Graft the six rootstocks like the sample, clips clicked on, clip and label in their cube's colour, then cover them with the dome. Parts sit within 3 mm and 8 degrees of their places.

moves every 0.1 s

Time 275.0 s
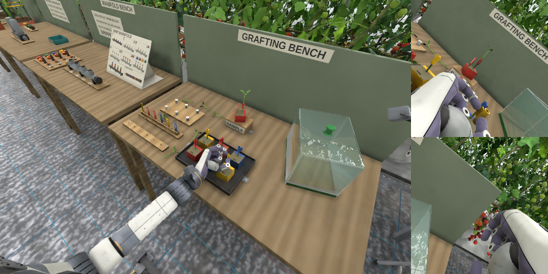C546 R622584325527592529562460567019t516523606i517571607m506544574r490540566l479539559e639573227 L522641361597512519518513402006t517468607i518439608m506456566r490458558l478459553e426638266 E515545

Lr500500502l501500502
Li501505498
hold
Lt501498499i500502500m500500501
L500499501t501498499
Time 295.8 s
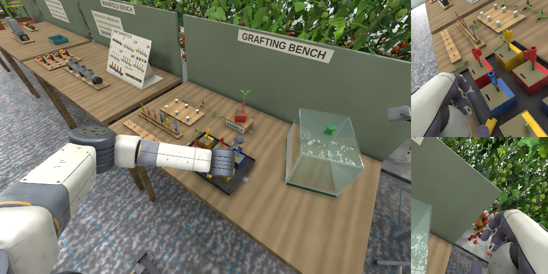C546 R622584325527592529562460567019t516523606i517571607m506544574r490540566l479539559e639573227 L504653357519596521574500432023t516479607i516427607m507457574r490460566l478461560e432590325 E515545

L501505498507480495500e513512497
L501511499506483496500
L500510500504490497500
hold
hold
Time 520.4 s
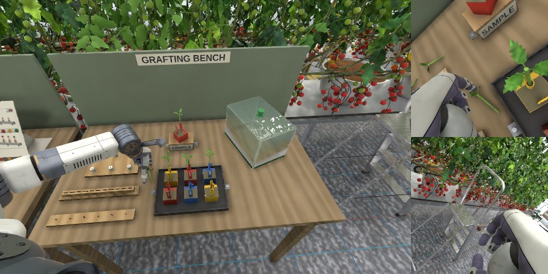C546 R629584316529592527567460563005t517532606i518562608m507543574r490540566l478539560e639568216 L442663360503594466507466406072t515512623i515394624m506456574r490460566l478461559e384590296 E519545

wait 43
L500495500t500496501i500504501
L500491501500499500500t500485501i500518499
L498487504498494500500t500485500i500517498
L497487507495488500500t500488496i500514491
L495487511492482501500t500491491i501513484
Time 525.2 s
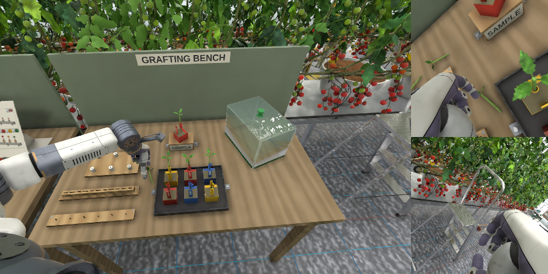C546 R629584316529592527567460563005t517532606i518562608m507543574r490540566l478539560e639568217 L441660361504593464512464407049t515497624i515412622m506456574r490460566l478461559e384589298 E519545

L495489515491478501500t501488484i501511487
L494490518490475501500t501490486i501510492e516504518
Re500498500 L495492519490475501500t501489491i501509498
L496493521490474502500t500490497i501512500
L497494522491474503500t501488499i501510500
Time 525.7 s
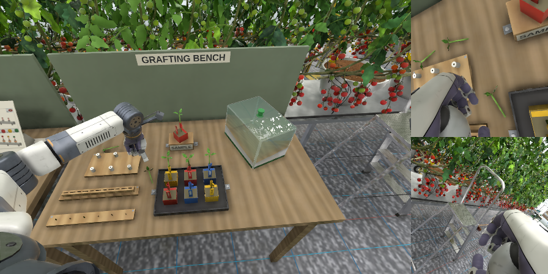C546 R629585316529592527567460563005t517532606i518562608m507543574r490540566l478539560e639568216 L439655369520586454548450428020t517479607i517432608m506456574r490460566l478461559e392592305 E519545

L497495522491473503500i501505500
L497495522492473504500t500494500i500503500
L498495521493474504500t500497500i500501500
L498495521494475504500t499504499i500503499m500500499r500500499l501500499
L499496518494478504500t500501500i500501500m499500500r500500501l501500500
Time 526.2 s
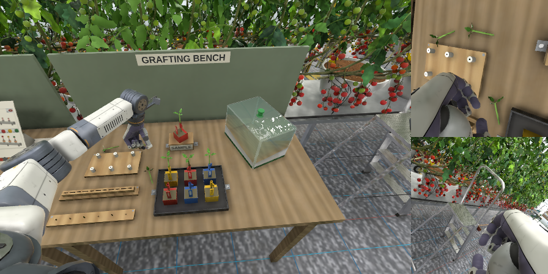C546 R629585316529592527567460563005t517532606i518562608m507543574r490540566l478539560e639568216 L439652379536582456575446462008t517470606i518438608m506456574r490460566l478461559e405593315 E519545

L499497515495480504500t500500499i500502499r500499500
L500498510496484504500m500500498r500499498l500499499
L499499507498488503500t501500500i500500499m500500501r501500500l500500501
L499500503499494501500t500499500i500501500m500500499r500500499l500500499
Lt500498501i500499501m500500502r500501501l500500501
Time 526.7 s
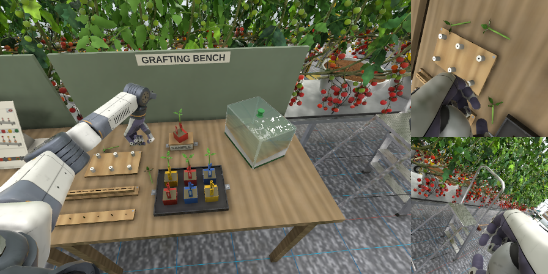C546 R628585316529592527567460563005t517532606i518562608m507543574r490540566l478539560e639568216 L438651384543581460584448485008t518470606i518439607m506457573r491460565l479461559e413592320 E519545

Lt500498500i500501500m501500500l500500499
Li500499500m500500501r500500501l500500501
L500500501t500499500i500499500
hold
hold
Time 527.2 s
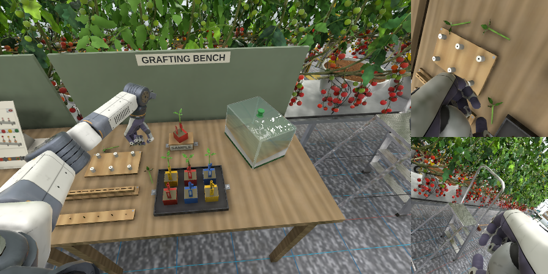C546 R629585316529592527567460563005t517532606i518562608m507543574r490540566l478539560e639568216 L438651385543581461584448485006t517468606i518438607m506457574r490460566l478461560e413592321 E519545

R500502500e500501501 L500502500e499502500
R500509500e500508501 L500509499e499508500
R500518500e500515500 L500518500e500516500
R500525500e500521500 L500525500e501522500
R500527500e500523500 L500527500e501524500
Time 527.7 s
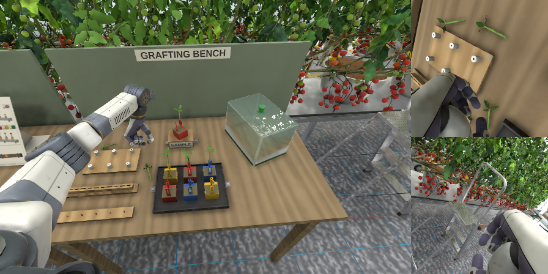C546 R629585316529592527567460563005t517532606i518562608m507543574r490540566l478539560e639567216 L438652385543581461584448485006t517468606i518438607m506457574r490460566l478461560e413592321 E519545

R500525500e500523500 L500525500e500523500
R500520500e500522501 L500520500e499522500
R500512500e500518502 L500512500e498517501
hold
hold
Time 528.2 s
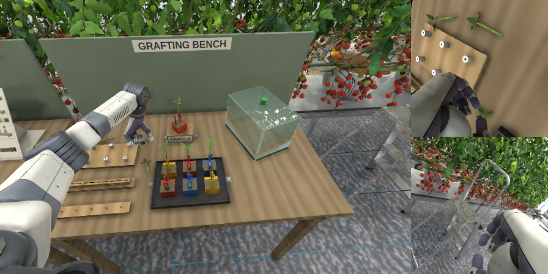C546 R628584316529592527567460563005t517532606i518562608m507543574r490540566l478539560e639567216 L438650385543581460584448485006t517468606i518438607m506457574r490460566l478461560e413592321 E519545

hold
hold
hold
L500499500500499501500
L500496499500498501500
L501494496499493504500
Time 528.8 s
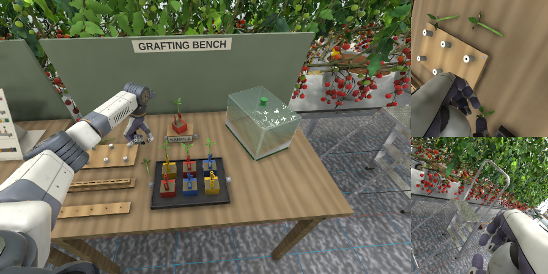C546 R628584317529592527567460563005t517532606i518562608m507543574r490540566l478539560e639567216 L438650384543582461585449486006t517468606i518438607m506457574r490460566l478461560e413592321 E519545

L501494492498487507500
L503495488497482510500
L503496485497479511500e500501500
L504497483496477513500e499496501
L503498481496475514500e497491503
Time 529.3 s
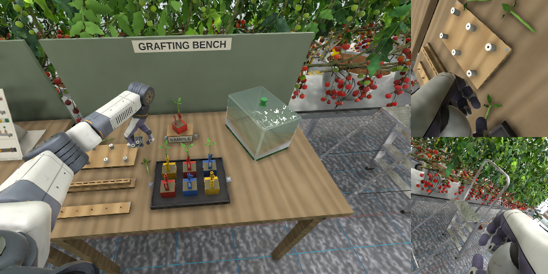C546 R628584317529592527567460563005t517532606i518562608m507543574r490540566l478539560e639567216 L439648379540587470592463514006t517468606i518438607m506457574r490460566l478461560e412592320 E519545

L504499480496474514500e496486505
L504501479496474514500e495483505
L503503479495475514500e497483505
L503504481495475513500e501487506
L503507483496476513500e503491505
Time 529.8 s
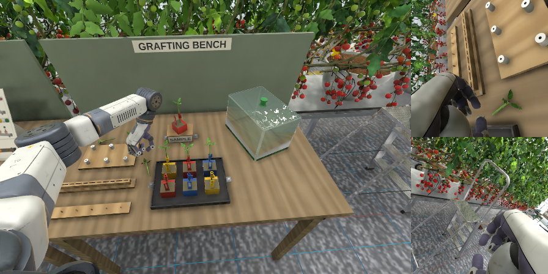C546 R628584317529592527567460563005t517532606i518562608m507543574r490540566l478539560e639567216 L441649370530593478585484550006t517468606i518438607m506457574r490460566l478461560e411585323 E519545

L504510486497478511500e505494505
L503514489497482509500e507497505
L502515493498486507500e508499505
L501515496499493504500e507500504
L501513498e505500503
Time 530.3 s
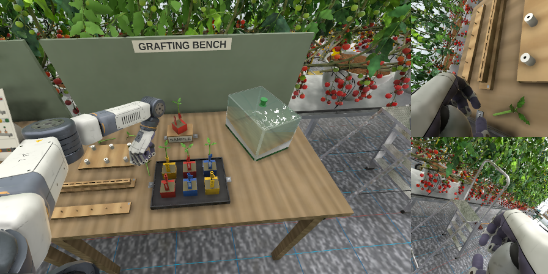C546 R628584316529592527567460563005t517532606i518562608m507543574r490540566l478539560e639567216 L442655365521596482567500574006t517468606i518438607m506457574r490460566l478461560e414583325 E519545

L500509499
L500504500500500500500
hold
hold
L498503501
L496508503
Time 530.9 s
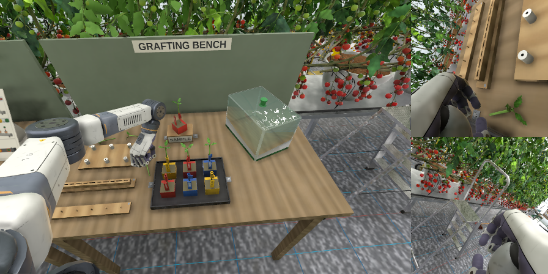C546 R628584317529592527567460563005t517532606i518562608m507543574r490540566l478539560e639567216 L442657365521596482567500575006t517468606i518438607m506457574r490460566l478461560e415584325 E519545

L496512503
L496514503
L497514502
L498514502
L499513501
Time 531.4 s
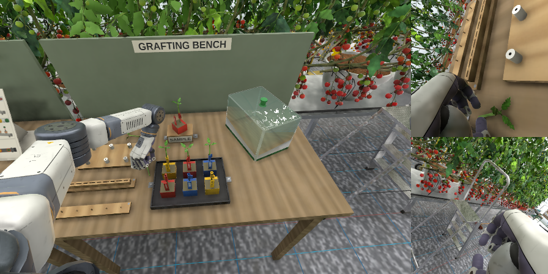C546 R628584317529592527567460563005t517532606i518562608m507543574r490540566l478539560e639567216 L440664366521596481567500575006t517468606i518438607m506457574r490460566l478461560e418586325 E519545

L500513500
L500512500
L500510500
L500507500
L501505500
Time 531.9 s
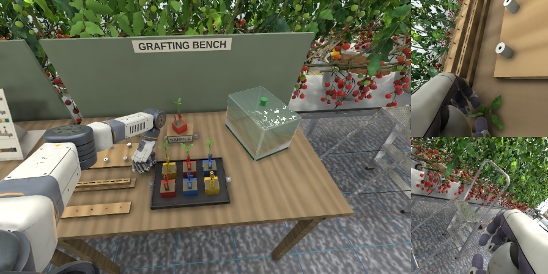C546 R628584317529592527567460563005t517532606i518562608m507543574r490540566l478539560e639567216 L440669366521596481567500575006t517468606i518438607m506457574r490460566l478461560e420589325 E519545

L501503500
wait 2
L500500500
hold
Lt500496500i500505500
hold
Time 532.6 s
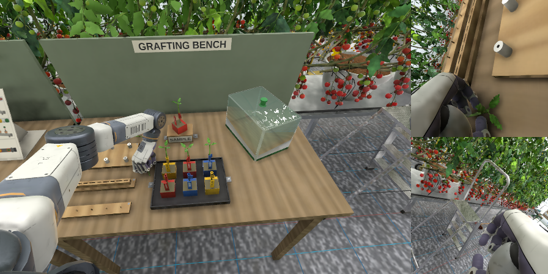C546 R628584317529592527567460563005t517532606i518562608m507543574r490540566l478539560e639567216 L440670366521596482567500575003t518466606i518440608m506457574r490460566l478461560e421589325 E519545

Lt500496500
Li501505500
Li501505500
Lt500503500i501505500
Lt500501499i500500499
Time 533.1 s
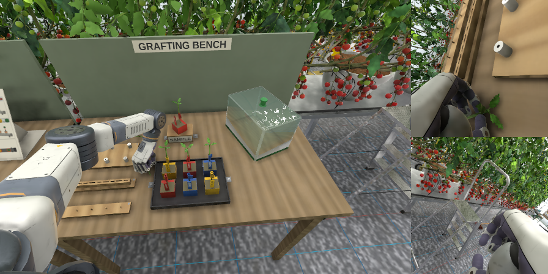C546 R628584317529592527567460563005t517532606i518562608m507543574r490540566l478539560e639567216 L440670366521596482567500575000t518464607i519446608m506457574r490460566l478461560e421589325 E519545

Lt500499499i500500499m500500498r500500498l501500498
Lt500497499i500502499m500500497r500500497
L500499500m500500497r500500497l501500497
L500498500m500500497r500500497
L500496500t500498499m500500497l500500498
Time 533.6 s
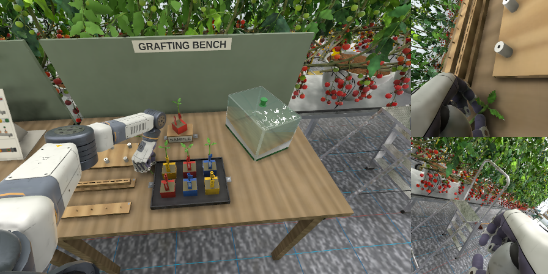C546 R628584317529592527567460563005t517532606i518562608m507543574r490540566l478539560e639567216 L440669366521596482567500575000t518464606i519447608m506456570r490460562l479461557e420589325 E519545

L500494500r500499498l500499498
L500492500
L500489500t500498500
L500486500
L500485500
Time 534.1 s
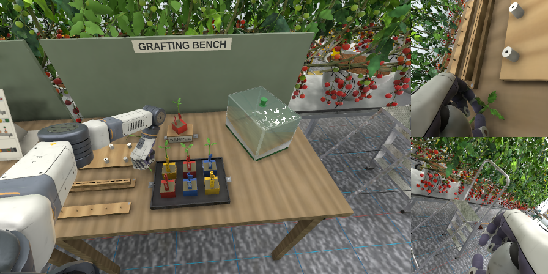C546 R628584317529592527567460563005t517532606i518562608m507543574r490540566l478539560e639567216 L440664366521596482567500575000t517463606i519447608m506457568r490459561l479460555e418587325 E519545

L500486500
L500490500
hold
hold
hold
L501491500
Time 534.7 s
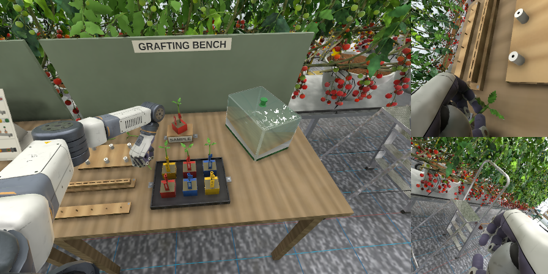C546 R628584317529592527567460563005t517532606i518562608m507543574r490540566l478539560e639567216 L440661366521596482567500575000t517463606i519447608m506457568r490459561l479460555e416586325 E519545

L502481499501502501500e492487501
L504464498504509503500e485471503
L505451496507517506500e482457504
L506439495510523507500e481446503
L508435495512527507500e483439500
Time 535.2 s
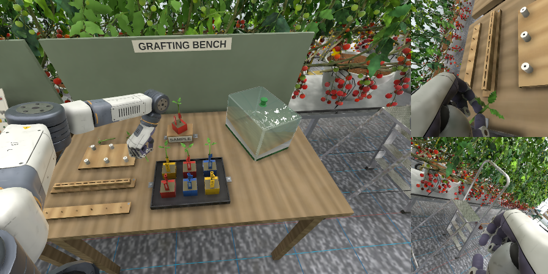C546 R628584316529592527567460563005t517532606i518562608m507543574r490540566l478539560e639567216 L441646366513598485577499564000t517463606i519447608m506457568r490459561l479460555e410570326 E519545

Re500500500 L516437495514530506500e491437500
L526441495516531504500e498442499
L537447495518531501500e502451498
L545453495519530499500e506464499
L552462493520530497500e507474500
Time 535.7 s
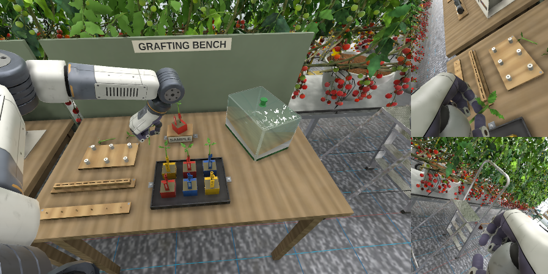C546 R628584317529592527567460563005t517532606i518562608m507543574r490540566l478539560e639567217 L454616364506599512599493514000t517463606i519447608m506457568r490459561l479460555e408545325 E519545

L556470492521529495500
R500500500 L560480489523527492500e510505506
L562488487524526490500e511537510
L558498485523523489500e509562511
L553505484523520488500e513570507
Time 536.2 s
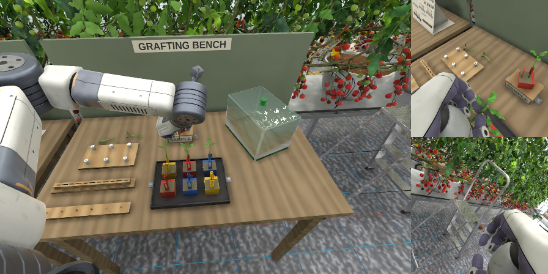C545 R628584316529592527567460563005t517532606i518562608m507543574r490540566l478539560e639567217 L483606360529587540593486465000t517463606i519447608m506457568r490459561l479460555e413553329 E519545

L548515481524517487500e515574501
L545524478526516486500e514577494
L536535475526515486500e507581482
L525542474526512486500e497581470
L515544478523509487500e490574461
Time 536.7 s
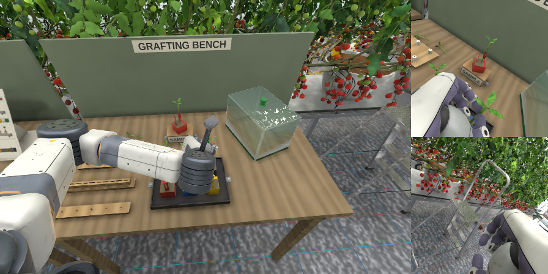C546 R628584316529592527567460563005t517532606i518562608m507543574r490540566l478539560e639567216 L504617350557557559577488437000t517463606i519447608m506457568r490459561l479460555e417589324 E519545

L508543483518506489500e488564457
L503536491512503494500e489546462
L502528495e493532471
L501517499e497517483
L501508500500500500500
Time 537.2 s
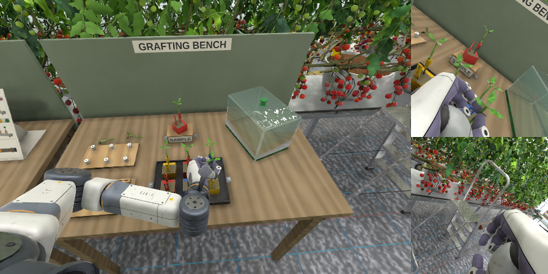C546 R629585316529592527567460563005t517532606i518562608m507543574r490540566l478539560e639567216 L507631346566540564572492431000t517463606i519447608m506457568r490459561l479460555e414610309 E519545

hold
hold
L498503501
L498505502500500501500e497505494
L498505501e497508492
L499503500e499508491
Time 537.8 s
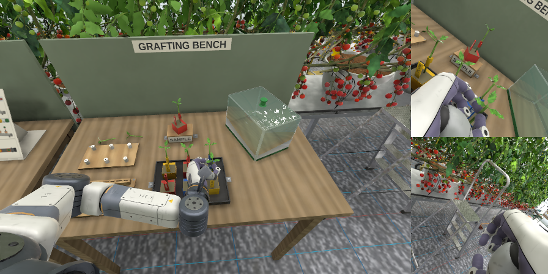C546 R628584316529592527567460563005t517532606i518562608m507543574r490540566l478539560e639567216 L507633346565540564572493431000t517463606i519447608m506457568r490459561l479460555e413612307 E519545

L500502500e499507492
L500502500e500507492
L500503500e500507492
L500502500e500506492
L500504500e500506492
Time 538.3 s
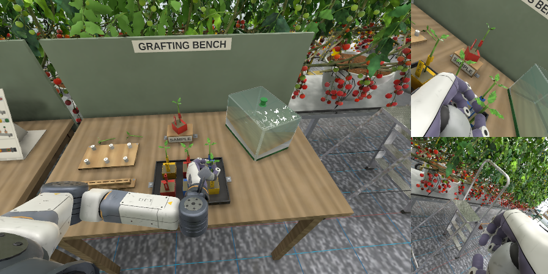C546 R628584316529592527567460563005t517532606i518562608m507543574r490540566l478539560e639567216 L507634346565540564572492431000t517463606i519447608m506457568r490459561l479460555e413615303 E519545

L500505500e500507492
L500506500e500508491
L500506500e500508490
L500506500e500507490
L500505500e500506491
